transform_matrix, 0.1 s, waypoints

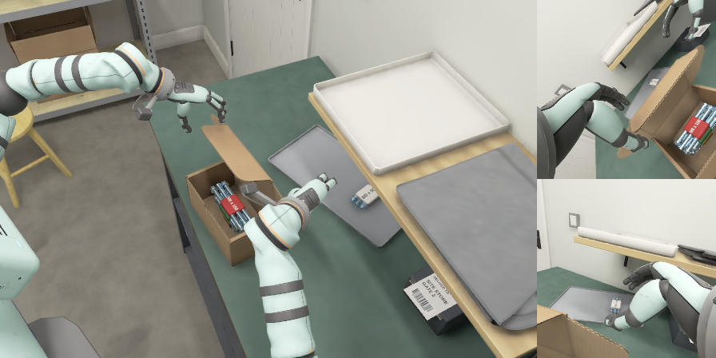R 672 -123 1090, 42 53 -74, 91 -30 30, 58, tips 13 4 104, 18 74 105, 3 75 105. L 619 128 1125, 15 -11 -98, -89 42 -18, 59, tips 13 -3 105, 18 -75 105, 3 -76 105. Base. Camera 197 -520 1856, 44 47 -77, 74 -68 1
right matrix: 0.063 0.905 0.420 0.672 0.791 -0.302 0.532 -0.123 0.608 0.299 -0.735 1.090; gripper: 0.058; thumb: 0.013 0.004 0.104; index: 0.018 0.074 0.105; middle: 0.003 0.075 0.105
left matrix: -0.428 -0.892 0.147 0.619 -0.903 0.416 -0.110 0.128 0.037 -0.179 -0.983 1.125; gripper: 0.059; thumb: 0.013 -0.003 0.105; index: 0.018 -0.075 0.105; middle: 0.003 -0.076 0.105
base: 0.000 0.000 0.000

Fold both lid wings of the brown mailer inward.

right matrix: 0.067 0.853 0.517 0.686 0.867 -0.306 0.393 -0.142 0.493 0.422 -0.761 1.089; gripper: 0.057; thumb: 0.012 0.004 0.104; index: 0.018 0.075 0.105; middle: 0.003 0.076 0.105
left matrix: -0.352 -0.878 0.324 0.661 -0.932 0.295 -0.212 0.180 0.090 -0.377 -0.922 1.122; thumb: 0.013 -0.004 0.105; middle: 0.003 -0.075 0.105
base: 0.000 0.000 -0.001
